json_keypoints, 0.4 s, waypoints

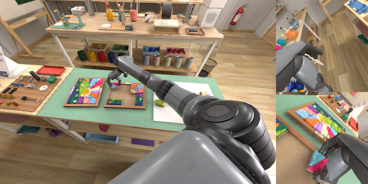R 692 -181 41, 0 0 -100, 50 87 0, 48, tips 17 15 124, 27 80 125, 6 78 125, -13 42 57. L 483 477 309, 0 1 -100, -39 -92 -1, 96, tips 17 13 122, 29 -106 123, 6 -107 125, -18 -107 121. Base. Head -31 50. Camera 116 -40 632, 54 -33 -77, -52 -85 0
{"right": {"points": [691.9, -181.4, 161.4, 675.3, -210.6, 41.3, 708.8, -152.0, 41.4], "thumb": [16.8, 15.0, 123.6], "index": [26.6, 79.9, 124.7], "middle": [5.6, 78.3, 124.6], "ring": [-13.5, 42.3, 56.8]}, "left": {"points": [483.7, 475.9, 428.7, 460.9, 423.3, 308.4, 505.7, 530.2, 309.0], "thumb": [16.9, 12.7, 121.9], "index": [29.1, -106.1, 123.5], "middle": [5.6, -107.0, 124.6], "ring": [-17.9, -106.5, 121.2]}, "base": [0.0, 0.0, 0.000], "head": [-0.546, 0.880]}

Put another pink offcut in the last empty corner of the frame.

{"right": {"points": [697.6, -181.1, 155.8, 684.8, -203.9, 35.8, 711.0, -158.3, 35.9], "thumb": [17.7, 26.1, 122.6], "index": [26.7, 74.9, 124.4], "middle": [5.6, 72.0, 123.4], "ring": [-13.3, 41.5, 57.2]}, "left": {"points": [483.1, 475.6, 427.7, 460.2, 423.0, 307.4, 505.1, 529.9, 308.0], "ring": [-18.0, -107.0, 121.0]}, "base": [0.5, 0.0, 0.001]}
